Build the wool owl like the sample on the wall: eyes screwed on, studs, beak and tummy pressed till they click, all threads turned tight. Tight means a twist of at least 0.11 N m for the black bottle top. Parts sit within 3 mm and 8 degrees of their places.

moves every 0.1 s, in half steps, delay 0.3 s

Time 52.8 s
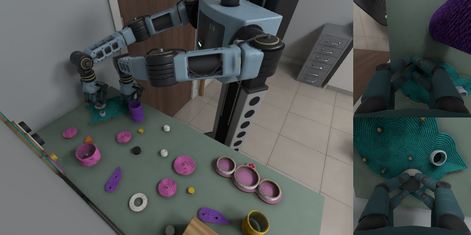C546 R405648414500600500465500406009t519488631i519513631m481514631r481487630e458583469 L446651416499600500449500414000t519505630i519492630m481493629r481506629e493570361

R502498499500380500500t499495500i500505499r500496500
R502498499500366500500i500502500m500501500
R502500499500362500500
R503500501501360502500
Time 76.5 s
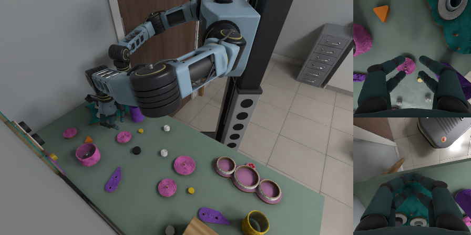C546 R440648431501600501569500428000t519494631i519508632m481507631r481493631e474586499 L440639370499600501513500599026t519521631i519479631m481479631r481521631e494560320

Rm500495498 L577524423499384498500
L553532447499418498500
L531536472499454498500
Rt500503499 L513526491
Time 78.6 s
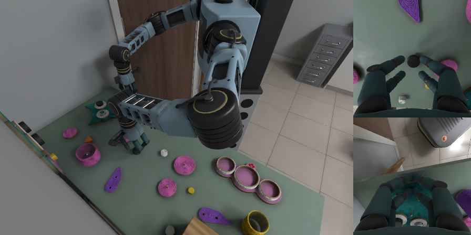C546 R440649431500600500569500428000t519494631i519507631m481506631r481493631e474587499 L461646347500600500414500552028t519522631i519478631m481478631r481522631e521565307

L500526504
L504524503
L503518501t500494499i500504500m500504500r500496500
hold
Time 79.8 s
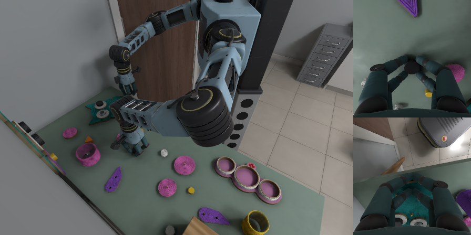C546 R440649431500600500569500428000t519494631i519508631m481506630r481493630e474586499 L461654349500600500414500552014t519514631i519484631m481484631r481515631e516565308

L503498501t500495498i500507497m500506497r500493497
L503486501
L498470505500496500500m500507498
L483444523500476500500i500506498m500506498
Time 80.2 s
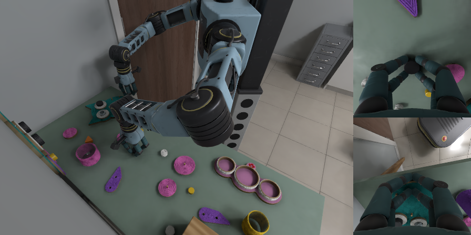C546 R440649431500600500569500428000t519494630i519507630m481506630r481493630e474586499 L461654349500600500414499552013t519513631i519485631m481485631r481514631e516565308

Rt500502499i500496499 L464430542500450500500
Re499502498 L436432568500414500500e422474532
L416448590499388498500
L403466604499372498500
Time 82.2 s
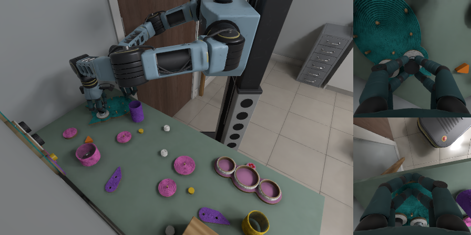C546 R440649431500600500569500428000t519494630i519507631m481506630r481493630e474586499 L413645399500600500507500400010t519512630i519486630m481486630r481513630e472566355

hold
hold
L502498499
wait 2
L504502498
L503506496
L503508496
Ri500497498 L501510497
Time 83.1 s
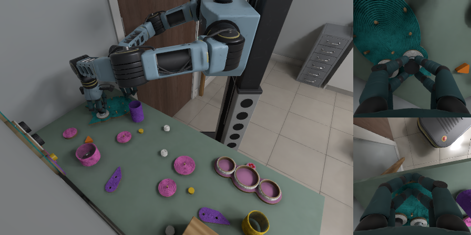C546 R440649431500600500569500428000t519494630i519507631m481506630r481493630e474586499 L413645399500600500507500400010t519512630i519486630m481486630r481513630e472566355

L502510499
L503510501
L503506501
L503504501
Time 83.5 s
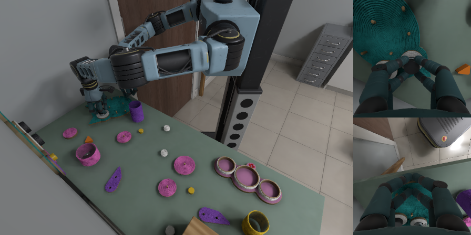C546 R440649431500600500569500428000t519494630i519507630m481506630r481493630e474586499 L413647398500600500507500400010t519512630i519486630m481486630r481513630e472567355

hold
hold
hold
hold
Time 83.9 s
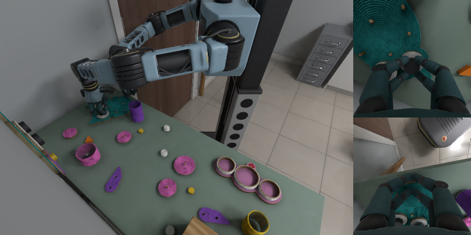C546 R440649431500600500569500428000t519494630i519507630m481506630r481493630e474586499 L413648398500600500507500400010t519512630i519486630m481487630r481513630e472567355

R503506501 L503498501498520501500
R503514501 L503498501498544501500
R503516501 L503498501500582500500
R503514501 L503498501500612500500
R503510501 L502498499500634500500
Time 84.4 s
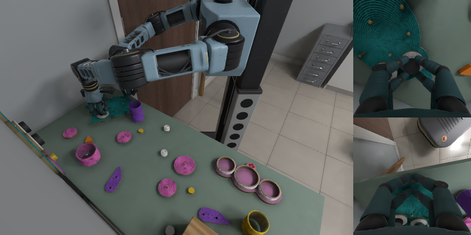C546 R440650431500600500569500428000t519494630i519507630m481506630r481493630e474587499 L413648398500600500498500400010t519512630i519486630m481487630r481513630e472568355

R503510501 L503498501500644500500
L503500501500646500500
L501500502500646500500
L500500500498646501500
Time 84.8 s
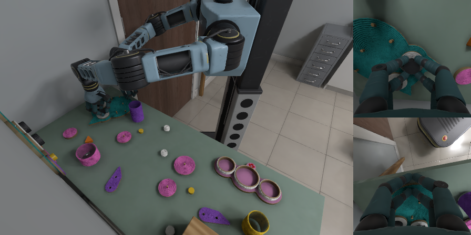C546 R440651431500600500569500428000t519494630i519507630m481506630r481493630e475587499 L413648398500600500442500418010t519512630i519486630m481487630r481513630e472568355

L501498502498646501500
L503498501500646500500
L502498499500646500500e497496504
L502500499500646500500
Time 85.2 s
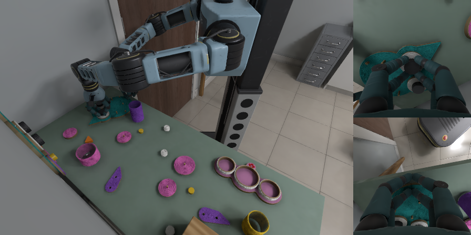C546 R440651431499600500569500428000t519494630i519507630m481505630r481492630e475587499 L413648398500600500401500489009t519512630i519486630m481487630r481513630e472570355

L500498500500646500500
L500500500500646500500
L502500499500646500500
L502500499500646500500
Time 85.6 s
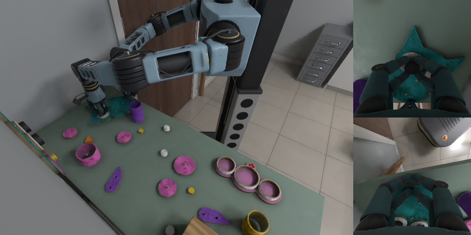C546 R440651431499600500569500428000t519494630i519507630m481506629r481493630e475588499 L413648398500600500433500574009t519512630i519486630m481487630r481513630e472569355

L502498499500646500500
L500498500500646500500
L500500500500646500500
L500500500500646500500
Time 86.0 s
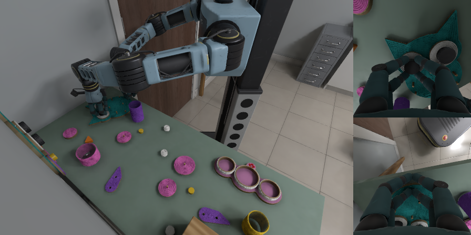C546 R440651431499600500569500428000t519494630i519507630m481506629r481493630e475588499 L413648398500600500500500600009t519512630i519486630m481487630r481513630e472570355

L502500499500646500500
L502498499500646500500
L502500499500646500500t499497499i501505499m501504499r501494498
L500500500500646500500
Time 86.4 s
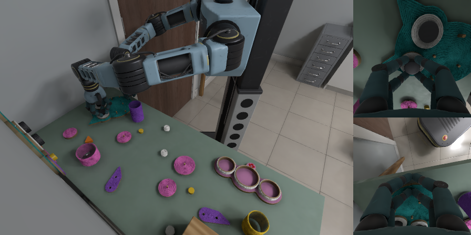C546 R440651431499600500569500428000t519494630i519507630m481506629r481493630e475588499 L413648398500600500575500566009t519512630i519486630m481487630r481513630e472571355

L500500500500638500500
L500498500500600500500
hold
L500498500500520500500
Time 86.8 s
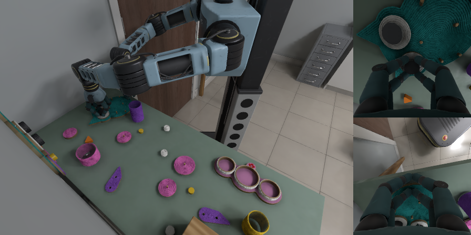C546 R440651431499600500569500428000t519494630i519507630m481506629r481493630e475588499 L413649398500600500599500488009t519512630i519486631m481487630r481513630e472572354

hold
hold
Rm500498500
Lt500498500i501503499m501502499r501497499
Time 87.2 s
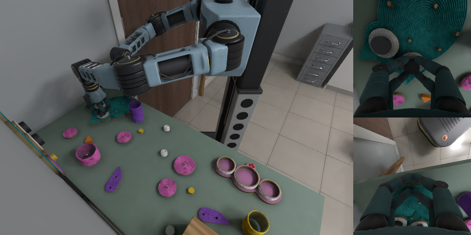C546 R440651431499600500569500428000t519494630i519507630m481506629r481493630e475588499 L413649398500600500590500456010t519512630i519486631m481487630r481513630e472572354

L502496499t500499500i500500499m500501500r500501500
L500494500500490500500t500502500i500498500m500498500r500502500
L500496500500470500500t500504500i500496500m500496500r500504500
L500496500500440500500t500507500i500494500m500493500r500506500e497496506
Rr500503500 L501498502500406500500t499507500i500494500r500507500
L501498502500380500500t499506500i500497500m500497500r500504500
L503500501500366500500t500502500m500499500
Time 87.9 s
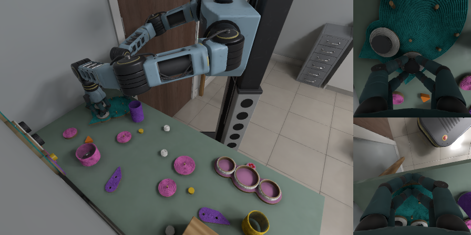C546 R440651431499600500569500428000t519494630i519507630m481505630r481492630e475588499 L413648398500600500592500461014t519514631i519484631m481485631r481515631e472572354

Rm500498499 L502500499500360500500
Rr500502499 L502500499500360500500t500499500
L502500499500360500500e497492506
L503500501500360500500
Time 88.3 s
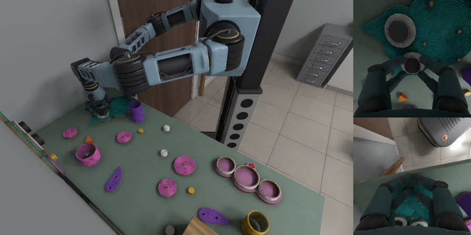C546 R440651431499600500569500428000t519494630i519507630m481506630r481493630e475588499 L413648398500600500598500520026t518521631i519479631m481480631r481521631e472571355

Ri500496499 L501500502500360500500
L501498502500360500500
L500498500500360500500
L502500499500360500500
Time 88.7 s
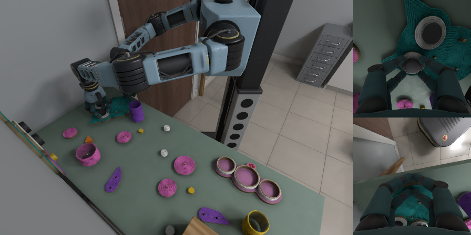C546 R440651431499600500569500428000t519494630i519507630m481506629r481493629e475588499 L413648398500600500553500585025t518521631i519479631m481480631r481521631e472570355

L502500499500360500500
L503500501500360500500
L501500502500360500500
L501500502500360500500
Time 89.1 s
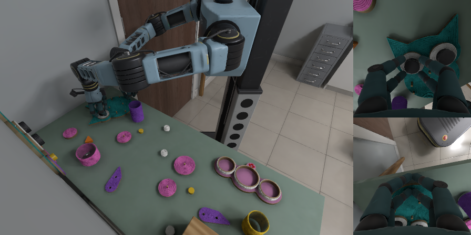C546 R440651431499600500569500428000t519494630i519507631m481506629r481492629e475588499 L413648398500600500465500594025t518520631i519479631m481480631r481521631e472570355

L501500502500360500500
L502498499500360500500
L502498499500360500500
L502498499500358500500
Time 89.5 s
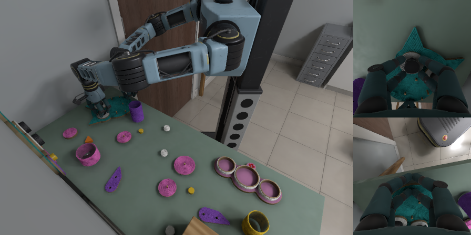C546 R440651431499600500569500428000t519494630i519507631m481506629r481492629e475588499 L413648398500600500412500548025t518520631i519479631m481480631r481521631e472570355

L501500502500358500500
L501500502500360500500e498492508
L501500502500360500500
L500498500500360500500
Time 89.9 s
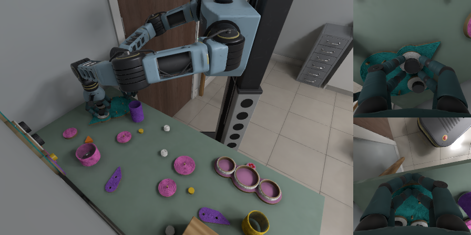C546 R440651431499600500569500428000t519494630i519507631m481506629r481492629e475588499 L413648398500600500408500460025t518520631i519479631m481480631r481521631e472569355

L502498499500360500500
L502500499500360500500
L502500499500374500500t500495500i500504500m500504500r500496500
L502500499500398500500
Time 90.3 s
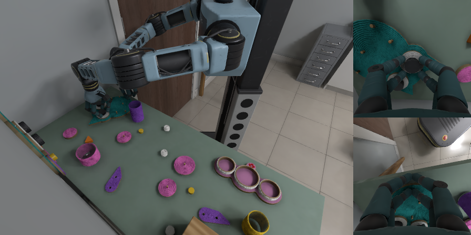C546 R440651431499600500569500428000t519494630i519507631m481506629r481492629e475587499 L413648398500600500466500406025t518520631i519479631m481480631r481521631e472568356

L502500499500432500500t500495500i500504500
L502500499500462500500t500495500i500504500m500504500r500496500
Lt500495500i500504500m500504500r500496500
L501498502t501500500i500504500
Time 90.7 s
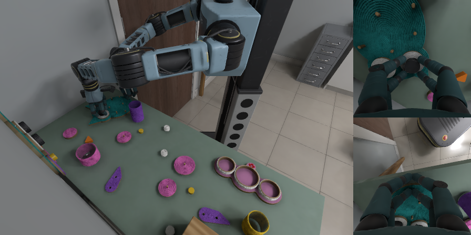C546 R440651431499600500569500428000t519494630i519507631m481506629r481492629e475587499 L413648398500600500528500404019t518517631i519482631m481482631r481518631e472567356

L501498502500510500500i500499500m500499500r500496500
L501500502500530500500t500501499i500499500r500499500
L500500500500562500500t499495498i500505498m500505498r500496498
L502500499500596500500r500495498
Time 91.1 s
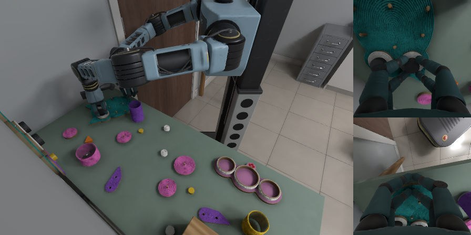C546 R440651431499600500569500428000t519494630i519507631m481506629r481492629e475587499 L413648398500600499544500410013t519514632i519485631m481485631r481515631e472567356

Ri500497499 L502500499500622500500t500495499r500496498
L501500502500636500500r500496499
L501498502500640500500i500506499m500505499
L501498502500642500500t500497499i500506498m500506498r500495498
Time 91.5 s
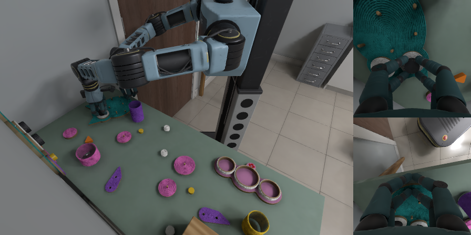C546 R440651431499600500569500428000t519494630i519507631m481506629r481492629e475587499 L413648398500600500516500401011t519513630i519485631m481486630r481513630e472568356

L503498501500642500500t500496499i500507498m500506498r500494498
L502500499500642500500i500506498
L502500499500642500500
L500500500500642500500
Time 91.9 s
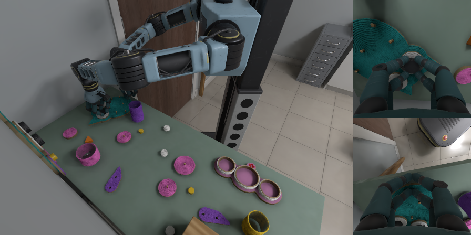C546 R440651431499600500569500428000t519494630i519507631m481506629r481492629e475587499 L413648398500600500441500419010t519512631i519486631m481487630r481513631e472569355

L501498502498642501500e498498505
L501498502498642501500
L503498501500644500500
Ri500497498 L502500499500642500500
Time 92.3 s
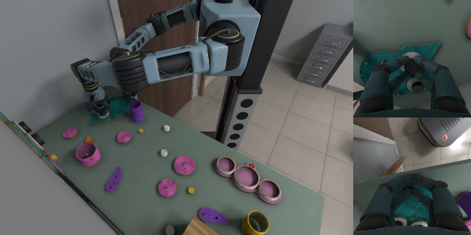C546 R440651431499600500569500428000t519494630i519507631m481506629r481492629e475588499 L413648398500600500400500498009t519511631i519487631m481487630r481513630e472570355

L502500499500642500500
L502498499500642500500
L500498500500642500500
L500498500500642500500
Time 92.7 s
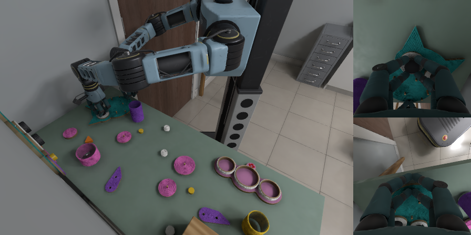C546 R440651431499600500569500428000t519494630i519507630m481506629r481492629e475588499 L413648398500600500431500572009t519512631i519486631m481487630r481513630e472570355

L500498500500642500500
L502498499500642500500
L502498499500642500500
L502500499500642500500
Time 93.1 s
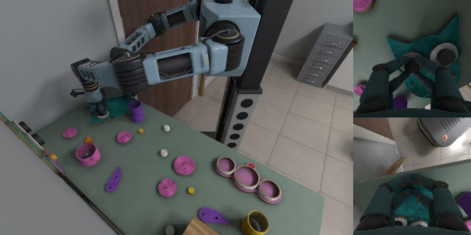C546 R440651431499600500569500428000t519494630i519507630m481506629r481492629e475588499 L413648398500600500495500600009t519512631i519487631m481487630r481513630e472571355

L500500500500632500500
L500500500500616500500
L501498502500598500500
Ri500496499 L503498501500590500500e499496503
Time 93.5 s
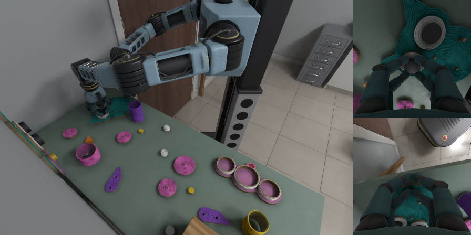C546 R440651431499600500569500428000t519494630i519507630m481506629r481492629e475588499 L413648398500600500570500572009t519512631i519487631m481487630r481513630e472571355

L503498501500570500500
L503498501500544500500
L503498501500520500500
hold
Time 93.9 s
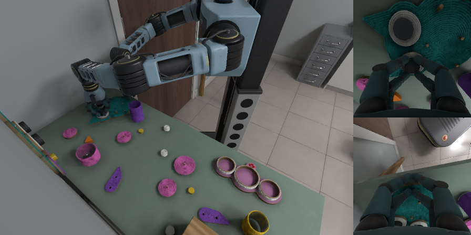C546 R440651431499600500569500428000t519494630i519507630m481506629r481493629e475588499 L413648398500600500598500518008t520510630i519486631m481489630r481513630e472572355

hold
hold
L503498501500518500500
L503498501500536500500
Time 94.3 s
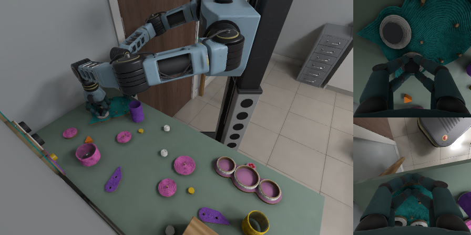C546 R440651431499600500569500428000t519494630i519507630m481506629r481493629e475588499 L413648398500600500600500499007t520510630i519486631m481489630r481513630e472571355

L503500501500550500500
L501500502500552500500
L503500501500538500500
hold
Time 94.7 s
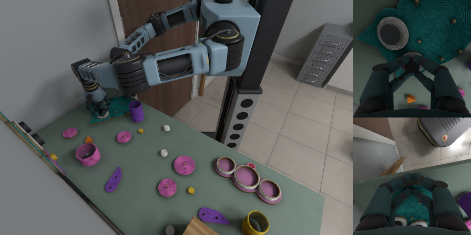C546 R440651431499600500569500428000t519494630i519507630m481506629r481493629e475588499 L413648398500600500599500487007t520509630i519486631m481489630r481513630e472571355

L503500501
hold
hold
L503498501r500495498
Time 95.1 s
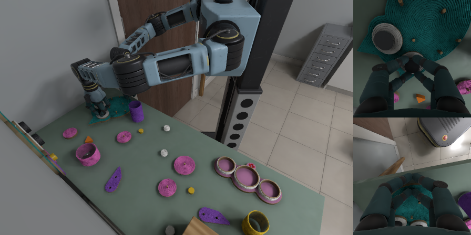C546 R440651431499600500569500428000t519494630i519507630m481506629r481493629e475588499 L413648398500600500595500468007t521508630i519486631m481492628r481513630e472571354

Rm500499500 L503496501t498503500i500504498m500498501r500498499
Lt498508501i500498499m500492502r500504500
R501504502 L503494501t499511502i500494500m500488503r500507501
R501488502 L503484501t499511502i500494501m500488503r500508501
R504468507 L502472499i500495501m500489502
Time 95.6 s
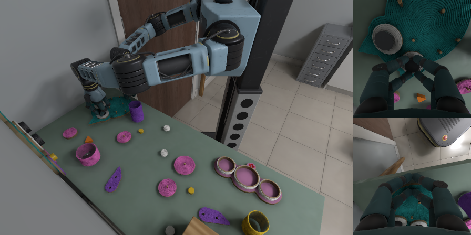C546 R440651431499600500569500428000t519494630i519507630m481506629r481493629e475588499 L413648398500600500595500468008t520509629i519486631m481491629r481513630e472571355

R507442530 L502462499t499503500m500495501r500503500
R514422556t500501500i500497499 L503458501i500499500m500499500
R516418577t500494501i500505500m500505501r500495501 L504470503
R518424585t500480502i500518501m500519502r500482502 Lt500499500
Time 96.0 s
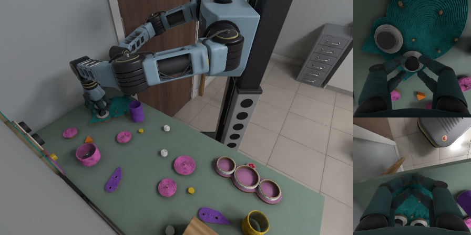C546 R439649431500600500569500428000t519494630i519507630m481506630r481492630e474587499 L413645398500600500595500468025t519521631i519480631m481479631r481520631e472570354

R514442574t500473501i500527501m500527502r500474502 L503494501
R511458555t500477499m500524500r500477500
R507476530t500488499r500486500
Ri500506499m500506499
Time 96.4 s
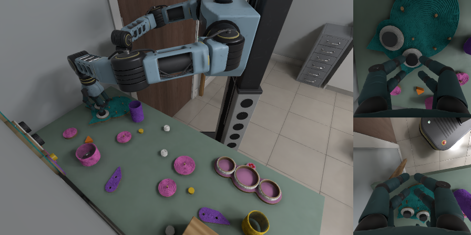C546 R442636443499600500569500428017t519483632i519516631m481515631r481484631e475582511 L413641398500600500595500468025t518521631i519479631m481479631r481521631e472568353

Rr500498500
hold
Rt500501500
Ri500499500
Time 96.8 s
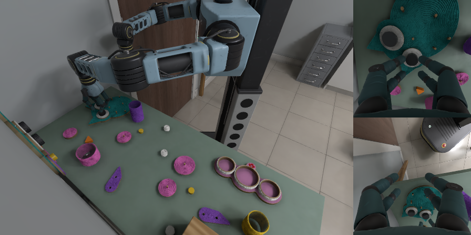C546 R443632449500600500569500428052t519466631i519534631m481534631r481466631e477580517 L413641398500600500595500468025t518520631i519479631m481479631r481521631e472567353

Rm500499500r500501500 Lt500503501i500498501m500498501r500502501
Lt500514503i500487503m500487503r500513503
Lt500530503i500470503m500471503r500529503
Lt500537500i500460500m500461500r500539500
Lt500532497i500465497m500466497r500535497
Lt500519496m500478496
hold
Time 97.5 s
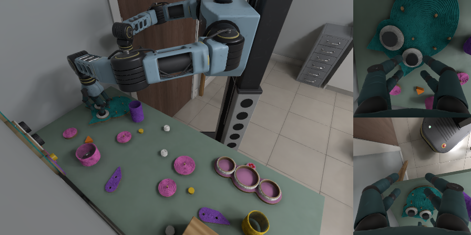C546 R443632449500600500569500428051t519466631i519533631m481533631r481466631e477580517 L413641398500600500595500468062t518540635i519463635m481462635r481537634e472567353

hold
hold
L503486501t500488500i500511500m500511500r500488500
L507468501500496500500
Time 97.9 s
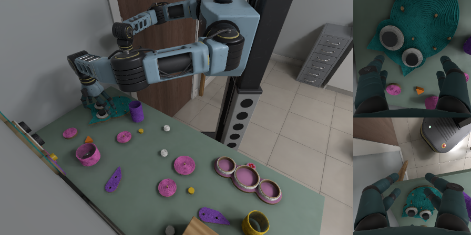C546 R443632449500600500569500428051t519466631i519533631m481533631r481467631e477580517 L413641398500600500595500468112t518565631i519436632m481436632r481564631e472567353

L522440499500486500500t500489500i500511500m500511500r500488500
L546420498500470500500t500489499i500509499m500510499r500490499
L587418492500444500500t500489497i500510499m500510499r500489498
L627432487499418498500t500488493i500510498m500511497r500489494e542454417
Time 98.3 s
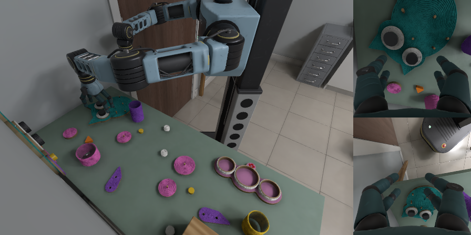C546 R443632449500600500569500428051t519466631i519533631m481533631r481467631e477580517 L413638398500600500595500469095t518555631i519443632m481444632r481556632e473567352

L654456479499398498500t500484484i500511491m500511489r500487487e557460404
L667478472501388497500t500486484i500514485m500516484r500484483
L670492462501384497500t501495493i500515484m500514485r500495492
L666498450501384497500t500496495i500505492m500505493r500495494
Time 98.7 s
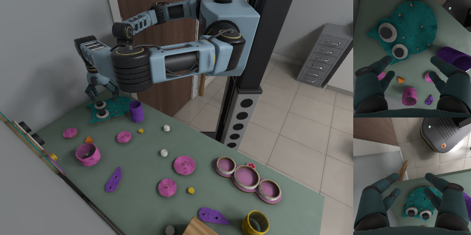C546 R443632448500600500569500428051t519466631i519533631m481533631r481467631e477580517 L431625397499600500600501509066t518538624i519456629m481457629r481541626e479557338

L658500431501384497500t500498498i500505494m500504495r500496496
L645500411501384497500t500497499i500499501m500500501r500497499
L615502384500384496500t500496498i500504500m500504499r500494498
L582502361500384496500t500500499i500502497m500502498r500498498
